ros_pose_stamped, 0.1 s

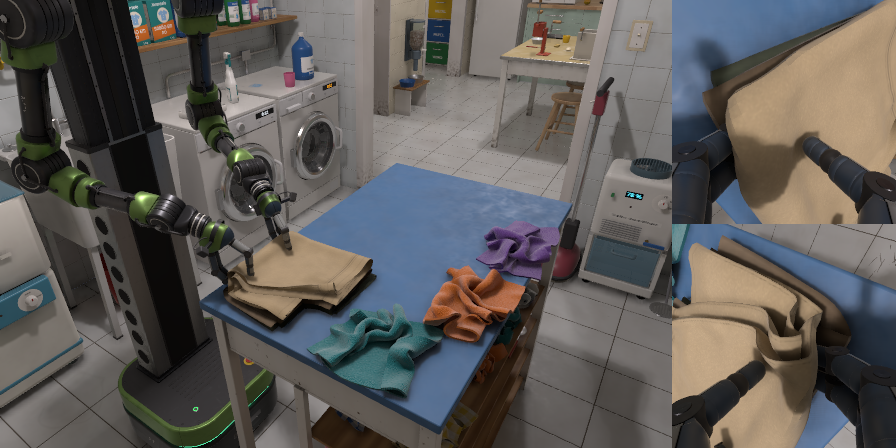R 444 -86 916, 50 12 -86, -73 -47 -49, 31, tips 0 -25 145, 12 24 147, -12 24 147. L 447 81 916, 50 -12 -86, 75 -44 50, 30, tips 0 25 145, 12 -23 147, -12 -22 146. Base. Camera 1229 -746 1638, -51 70 -51, 82 58 -3
right_pose: {position: {x: 0.4440, y: -0.0862, z: 0.9160}, orientation: {x: -0.835, y: 0.482, z: -0.191, w: 0.185}}
right_gripper: {position: 0.0310}
right_thumb: {thumb_x: 0.0000, thumb_y: -0.0245, thumb_z: 0.1453}
right_index: {index_x: 0.0115, index_y: 0.0236, index_z: 0.1468}
right_middle: {middle_x: -0.0115, middle_y: 0.0236, middle_z: 0.1470}
left_pose: {position: {x: 0.4475, y: 0.0807, z: 0.9158}, orientation: {x: 0.826, y: 0.496, z: 0.192, w: 0.186}}
left_gripper: {position: 0.0299}
left_thumb: {thumb_x: 0.0000, thumb_y: 0.0246, thumb_z: 0.1453}
left_index: {index_x: 0.0115, index_y: -0.0232, index_z: 0.1468}
left_middle: {middle_x: -0.0115, middle_y: -0.0217, middle_z: 0.1457}
base: {forward: 0.0000, left: 0.0000, turn_left: 0.000}

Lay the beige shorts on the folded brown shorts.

right_pose: {position: {x: 0.4431, y: -0.0863, z: 0.9165}, orientation: {x: -0.835, y: 0.482, z: -0.191, w: 0.185}}
right_gripper: {position: 0.0374}
right_thumb: {thumb_x: 0.0000, thumb_y: -0.0279, thumb_z: 0.1452}
right_index: {index_x: 0.0115, index_y: 0.0270, index_z: 0.1468}
right_middle: {middle_x: -0.0115, middle_y: 0.0270, middle_z: 0.1470}
left_pose: {position: {x: 0.4461, y: 0.0806, z: 0.9152}, orientation: {x: 0.827, y: 0.495, z: 0.192, w: 0.185}}
left_gripper: {position: 0.0417}
left_thumb: {thumb_x: 0.0000, thumb_y: 0.0280, thumb_z: 0.1453}
left_index: {index_x: 0.0115, index_y: -0.0271, index_z: 0.1468}
left_middle: {middle_x: -0.0115, middle_y: -0.0357, middle_z: 0.1477}
base: {forward: 0.0000, left: -0.0001, turn_left: 0.000}
